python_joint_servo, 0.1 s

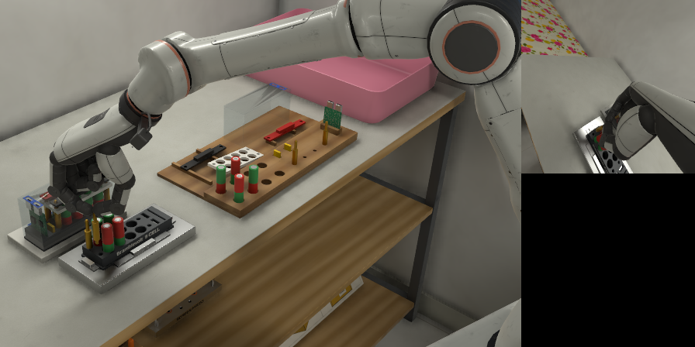R joints -37 26 87 2 37 -28, 599 465 902, -1 -1 -100, 68 74 -1, 0, tips 24 55 155, 26 75 157, 10 63 92, -14 60 81, -31 59 74. Torso joints 393. Camera -343 787 1604, 70 -47 -54, -54 -84 4
arm.servo_j([-0.649, 0.449, 1.510, 0.034, 0.651, -0.481])
arm.gripper.move(0.000)
arm.move_thumb(0.024, 0.055, 0.155)
arm.move_index(0.026, 0.075, 0.157)
arm.move_middle(0.010, 0.063, 0.092)
arm.move_ring(-0.014, 0.060, 0.081)
arm.move_little(-0.031, 0.059, 0.074)
torso.move(0.393)

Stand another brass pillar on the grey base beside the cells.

arm.servo_j([-0.645, 0.455, 1.535, 0.068, 0.607, -0.489])
arm.move_thumb(0.025, 0.059, 0.153)
arm.move_index(0.027, 0.071, 0.155)
arm.move_middle(0.010, 0.063, 0.093)
arm.move_ring(-0.015, 0.060, 0.081)
arm.move_little(-0.030, 0.058, 0.075)
